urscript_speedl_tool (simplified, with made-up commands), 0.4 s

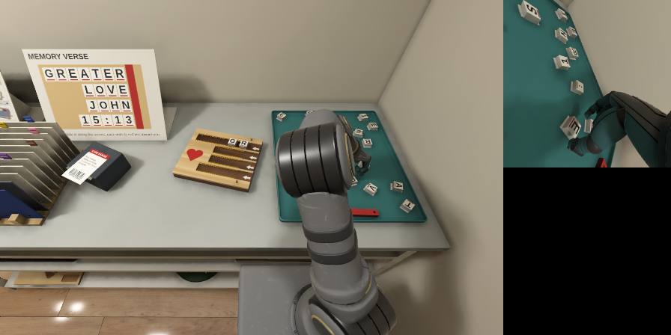R 316 592 423, 7 97 -23, 96 0 28, 29, tips 13 10 105, 12 68 106, 5 36 62. Base. Head 0 53. Camera 633, 0 79 61, 100 0 0

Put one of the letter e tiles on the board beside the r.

speedl(in_tool([0.009, 0.002, 0.028, 0.00, 0.00, 0.00]), a=5)
rq_move(191)
set_thumb([0.000, 0.013, 0.000])
set_index([0.000, -0.020, 0.000])
set_middle([0.000, 0.000, 0.000])
set_base([0.000, 0.000, 0.000])
set_head([0.00, 0.00])
